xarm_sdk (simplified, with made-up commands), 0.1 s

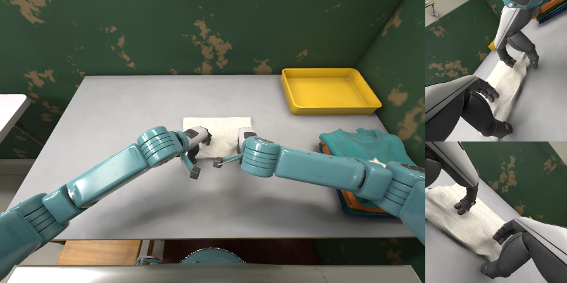R 462 -93 18, 10 -1 -100, 99 -10 10, 54, tips 15 12 124, 21 81 125, 4 81 126. L 462 40 18, 9 -5 -99, -87 48 -10, 60, tips 15 -9 125, 21 -84 125, 4 -84 125. Base. Head 0 56. Camera 153 0 533, 56 0 -83, 0 -100 0
right.set_servo_cartesian([462.0, -92.8, 18.0, 174.5, -0.2, 84.2])
right.set_gripper_position(479)
right.move_thumb(14.5, 12.2, 124.5)
right.move_index(21.4, 81.3, 125.4)
right.move_middle(4.0, 81.4, 125.7)
left.set_servo_cartesian([462.2, 39.9, 18.5, -174.2, -0.2, -119.0])
left.set_gripper_position(527)
left.move_thumb(14.8, -9.3, 124.6)
left.move_index(21.3, -83.9, 125.5)
left.move_middle(3.6, -83.8, 125.2)
base.move(0.0, 0.0, 0.0)
head.move(0.0, 56.1)

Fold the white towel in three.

right.set_servo_cartesian([461.9, -93.6, 13.4, 174.3, 0.0, 84.1])
right.set_gripper_position(445)
right.move_thumb(15.5, 16.7, 123.9)
right.move_index(21.4, 78.8, 124.9)
right.move_middle(4.0, 79.4, 125.2)
left.set_servo_cartesian([462.3, 39.9, 15.4, -174.2, -0.2, -119.0])
left.set_gripper_position(490)
left.move_thumb(15.6, -14.8, 124.5)
left.move_index(21.3, -81.4, 125.5)
left.move_middle(4.1, -82.9, 125.2)
base.move(0.1, 0.0, 0.0)
